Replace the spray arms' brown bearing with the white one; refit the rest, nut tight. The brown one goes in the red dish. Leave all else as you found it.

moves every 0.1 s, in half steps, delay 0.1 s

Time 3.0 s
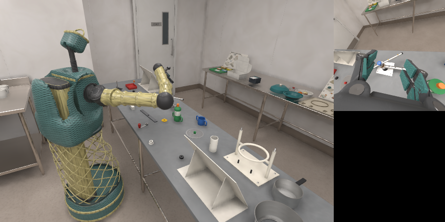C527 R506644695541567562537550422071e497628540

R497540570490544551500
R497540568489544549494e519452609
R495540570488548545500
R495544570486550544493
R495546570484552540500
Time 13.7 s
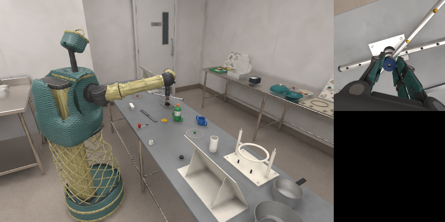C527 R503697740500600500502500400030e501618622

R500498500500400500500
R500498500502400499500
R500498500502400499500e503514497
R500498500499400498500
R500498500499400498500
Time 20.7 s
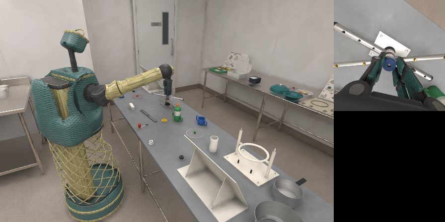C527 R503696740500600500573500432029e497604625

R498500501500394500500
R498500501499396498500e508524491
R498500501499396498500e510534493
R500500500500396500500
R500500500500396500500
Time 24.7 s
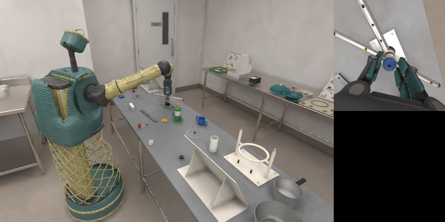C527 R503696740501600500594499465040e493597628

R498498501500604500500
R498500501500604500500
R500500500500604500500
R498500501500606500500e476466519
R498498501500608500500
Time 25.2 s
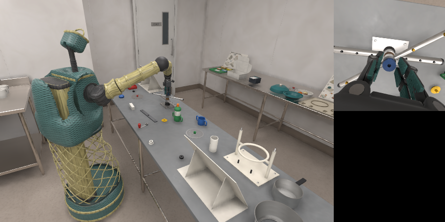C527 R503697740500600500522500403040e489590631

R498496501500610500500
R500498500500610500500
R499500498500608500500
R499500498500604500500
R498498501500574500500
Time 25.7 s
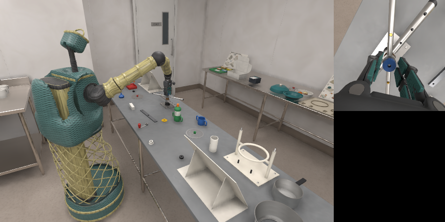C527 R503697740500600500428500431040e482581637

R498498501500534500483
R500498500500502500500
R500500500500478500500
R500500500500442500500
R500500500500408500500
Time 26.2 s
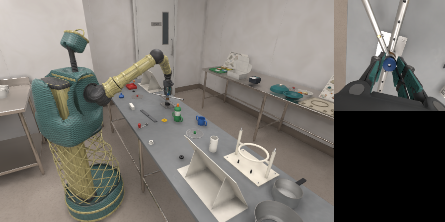C527 R503696740500600500412500453030e480578639

R500500500499392498500
R498500501500392500500
R498498501500392500500
R498498501500390500500
R498498501500392500500e518528484
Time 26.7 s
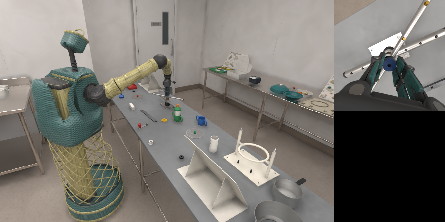C527 R503696740500600500487500401030e487587633

R498498501500394500500
R498498501500396500500
R500498500500396500500
R500498500500396500500
R500498500500396500500
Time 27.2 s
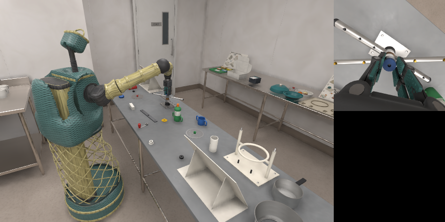C527 R503696740500600500577500436030e492595629

R498498501500394500500
R498498501500394500500
R500498500500396500500
R500498500500396500500
R500498500501396498500
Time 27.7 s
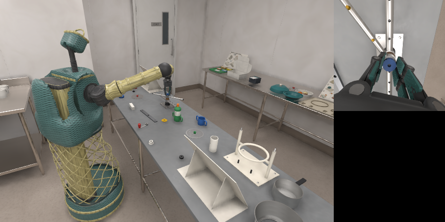C527 R503696740500600500595500530030e496602626

R500498500502396499500
R500498500500396500500
R500498500499396498500
R498498501501394498500
R500498500502394499500e509522493
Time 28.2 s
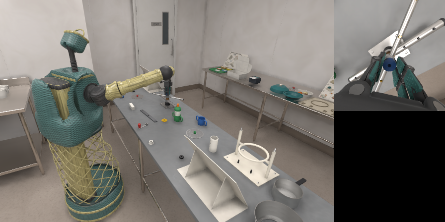C527 R503696740500600500528500596030e498607625

R500498500500396500500
R500498500500396500500
R500498500500396500500
R498498501500396500500e507526496
R498498501502400499500e515556487
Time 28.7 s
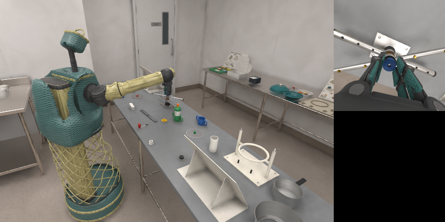C527 R503696740500600500435500576030e499612623

R500498500502434499500
R500498500500476500500e505520494
hold
hold
R500500500500500500500
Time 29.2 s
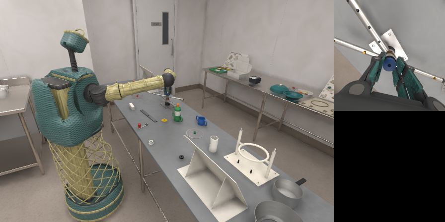C527 R503696740500600500407500536030e501620622

hold
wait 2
R500498500500508500510
R500498500500520500500
R500498500500552500500
R496500501500584500500
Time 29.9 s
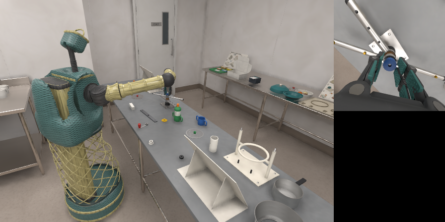C527 R503696740500600500409500542040e501619622

R496500501500598500500
R498498501500600500500
R500498500500602500500
R498500501500602500500e498494501
R498500501500600500500
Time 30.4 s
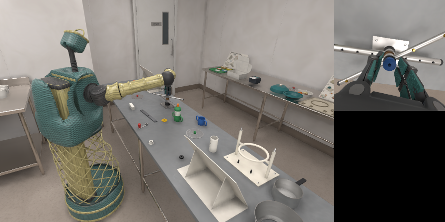C527 R503696740500600500475500597040e501616622

R500498500500602500500
R500498500500602500500
R498498501500602500500
R498500499500600500500
R498498501500602500500e498492501
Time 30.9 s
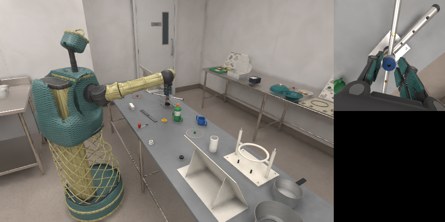C527 R503696740500600500565500576040e500613623

R498498501500602500500
R498500501500600500500
R498498501502600499500
R498498501502602499500
R499498498500602500500
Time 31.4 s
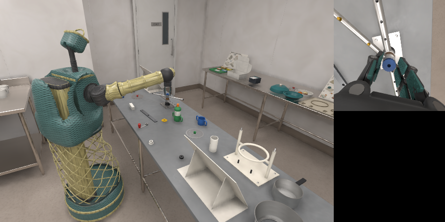C527 R503696741500600500600500490040e499610624

R500498500500602500500
R498500501500600500500
R498500499500602500500e497490503
R498498501500594500500
R500498500500564500500
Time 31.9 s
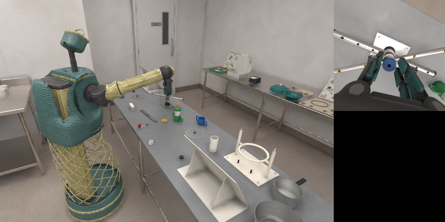C527 R503696740501600500549500413040e497606625

R498498501500528500483
R498500501500498500500
R498500501500476500500
R500500500500444500500
R500500500500414500500
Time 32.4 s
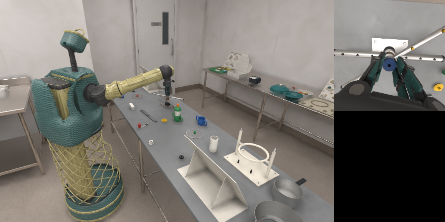C527 R503696740500600500529500404030e497605625

R500500500500400500500
R500498500500398500504
R500498500500398500500
R500498500500398500500
R500498500500398500500
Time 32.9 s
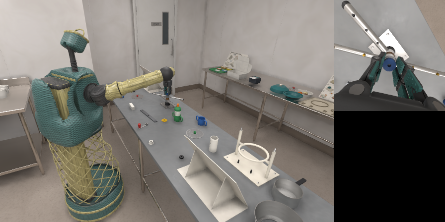C527 R503696740500600500593500462030e499609624

R500498500500400500500
R500498500500398500500
R500498500499398498500
R500498500499398498500
R500498500500398500500e505518494
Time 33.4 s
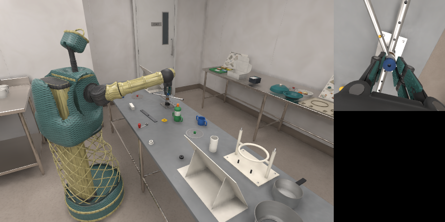C527 R503696740500600500584500555030e500612623

R500498500500400500500
R500498500500398500500
R500496500502398499500
R500496500501400498500
R500494500499400498500
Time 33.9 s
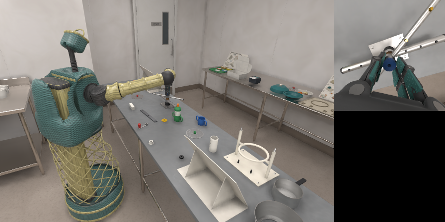C527 R503696740500600500503500600030e501616622

R500494500500398500500
R500494500500398500500
R500498500500398500500
R500498500500406500500
R500496500501440498500e503510497
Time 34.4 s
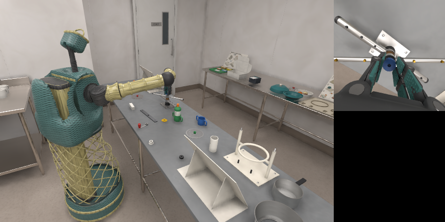C527 R503695740500600500420500560030e501618622

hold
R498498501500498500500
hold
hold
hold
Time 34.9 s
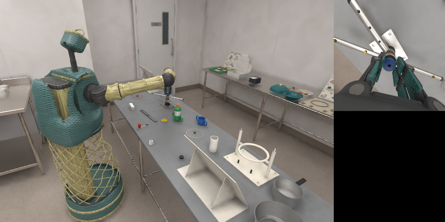C527 R503695740500600500407500537030e501619621

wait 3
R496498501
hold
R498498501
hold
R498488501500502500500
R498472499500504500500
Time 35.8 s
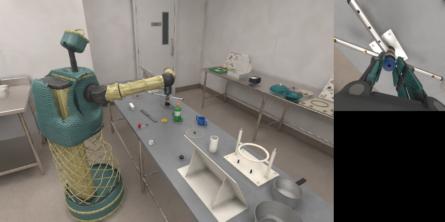C527 R503695740500600500407500537030e501619621

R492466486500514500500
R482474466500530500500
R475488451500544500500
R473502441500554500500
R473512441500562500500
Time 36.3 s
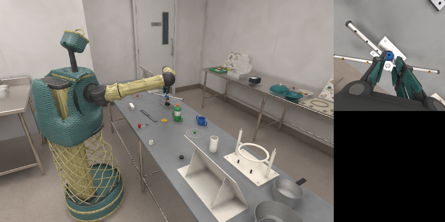C527 R499689732501600500420500560024e502616615

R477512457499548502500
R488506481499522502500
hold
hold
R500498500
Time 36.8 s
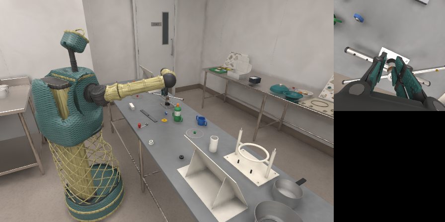C527 R495691725500600500440500580024e504615606

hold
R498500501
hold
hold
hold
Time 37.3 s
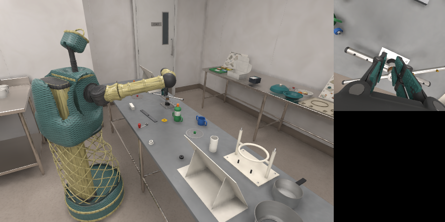C527 R495691725500600500440500580024e504615606

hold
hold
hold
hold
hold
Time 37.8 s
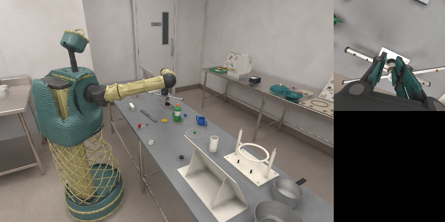C527 R495691725500600500440500580024e504615606

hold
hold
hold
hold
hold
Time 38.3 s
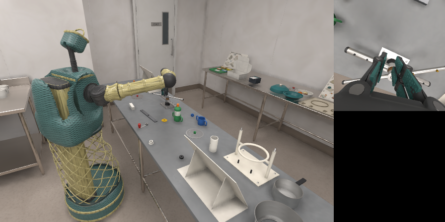C527 R495691725500600500440500580024e504615606

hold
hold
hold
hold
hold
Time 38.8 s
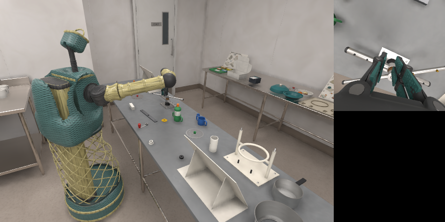C527 R495691725500600500440500580024e504615606

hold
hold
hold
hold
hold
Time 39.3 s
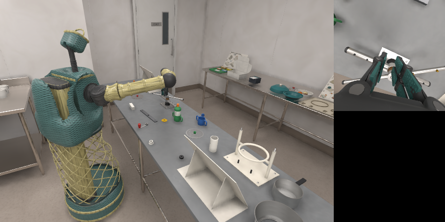C527 R495691725500600500440500580024e504615606

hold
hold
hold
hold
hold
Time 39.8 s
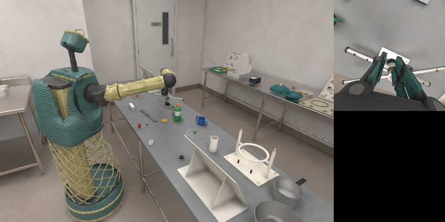C527 R495691725500600500440500580024e504615606

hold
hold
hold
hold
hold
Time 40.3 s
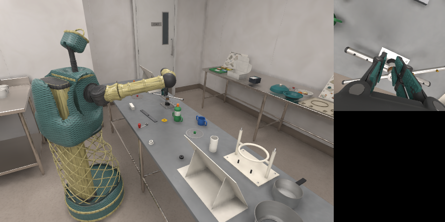C527 R495691725500600500440500580024e504615606

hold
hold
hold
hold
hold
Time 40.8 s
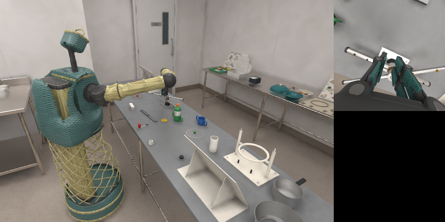C527 R495691725500600500440500580024e504615606

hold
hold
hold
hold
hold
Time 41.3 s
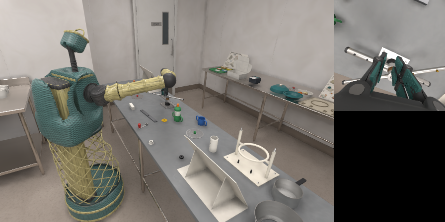C527 R495691725500600500440500580024e504615606

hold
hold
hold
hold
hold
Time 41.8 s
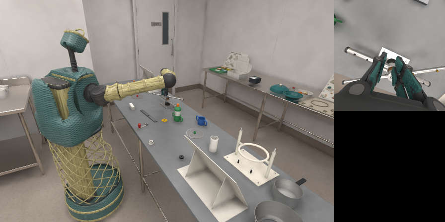C527 R495691725500600500440500580024e504615606

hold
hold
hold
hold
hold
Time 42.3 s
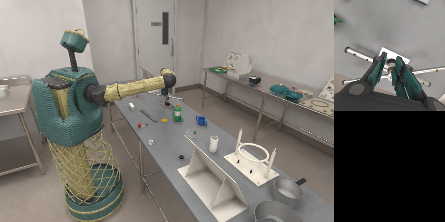C527 R495691725500600500440500580024e504615606

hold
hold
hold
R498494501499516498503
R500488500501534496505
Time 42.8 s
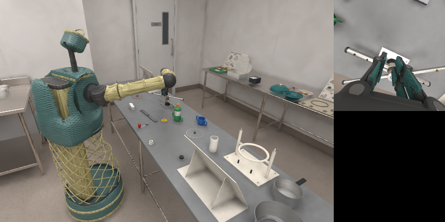C527 R496691725500600500441500581024e504615606

R501486504501548496500
R502486506501558496503
R502486508500564494500
R504488507502566493500
R504490507502566493500
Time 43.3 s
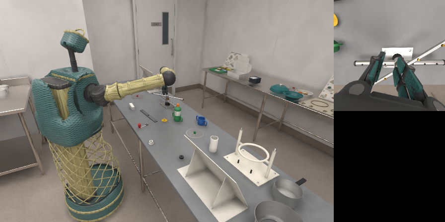C527 R496688726505600499488501599032e503612608

R504492507502564493505e496492509
R505492509504564493500e497494511
R505494509506566492500
R505494509506566492500
R503494510506566492505
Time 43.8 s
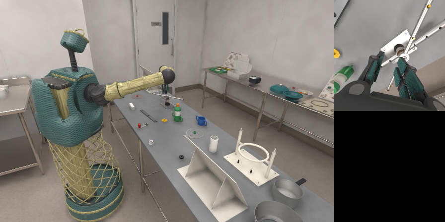C527 R498686728511599498549496587037e502609611

R503496510508564491500
R505496509508564491500
R507496509508566491500
R505496511510566491504e496496509
R505496509512564492500
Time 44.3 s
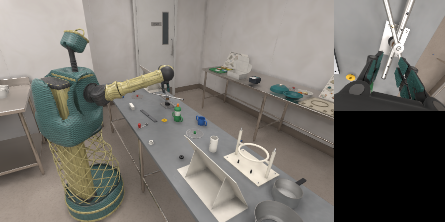C527 R500685731518598496589486542045e500605615

R505498509512564492500
R505498509512564490500
R505498509512564490505
R505498509514564490500
R505500509516564489500
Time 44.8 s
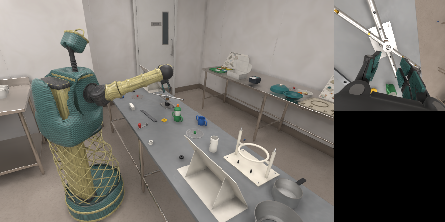C527 R501684733523597495595476481051e498603618

R505500509516562491500
R505500509516562491504
R505500509516564491500e497500511
R505500511518564489500e498504513
R507502510518562489500e496500514
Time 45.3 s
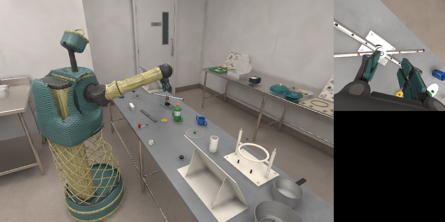C527 R503685736529596495565476428055e497602622

R507504510520562490500
R505504511520562490500
R505504511520562490500
R505506509520558490500
R505508509520554490500
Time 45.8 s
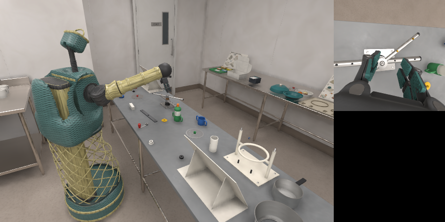C527 R505686739535594493511489401055e496601626

R504508505516542491500
R501508502510528493500
R498504501505514496500
hold
hold
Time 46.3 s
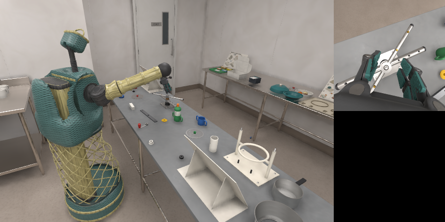C527 R506688740538592493482500402055e495601629

hold
hold
hold
hold
hold
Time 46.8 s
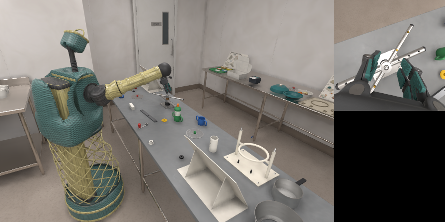C527 R506688740538592493482500402055e495601629

hold
hold
hold
hold
hold
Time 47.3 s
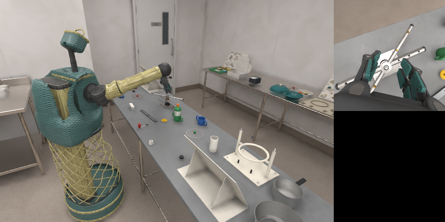C527 R506688740538592493482500402055e495601629

hold
hold
hold
hold
hold
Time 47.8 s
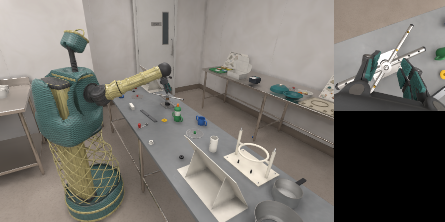C527 R506688740538592493482500402055e495601629

R498516501500500500496
R499534502500500500495
R501544502
R500544500
R498540499
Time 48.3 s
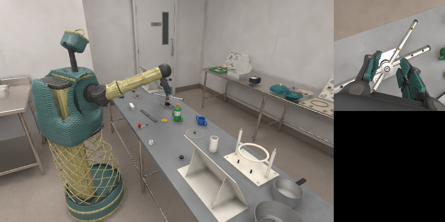C527 R506695740538592493482500402050e495604630

R498528499e505520503
R498514501
hold
hold
R498498501500500500477
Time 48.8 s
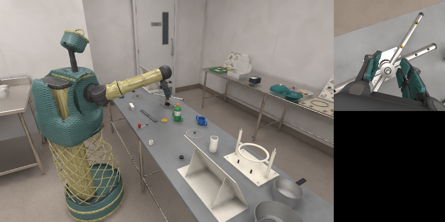C527 R506701740538592493482500402050e496607631

hold
R500498500
hold
hold
hold
R498478501
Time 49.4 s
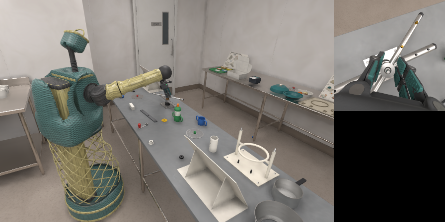C527 R506701740538592493482500402035e496607631

R498458501
R498446499
R493450498
R475462493
R454478484
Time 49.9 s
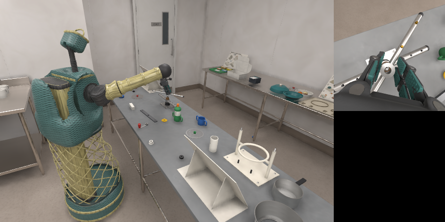C527 R505691740538592493482500402035e495603629

R428500475500502500500
R410520470
R408536468498502501500
R410548470498504501500
R415560470e501522518
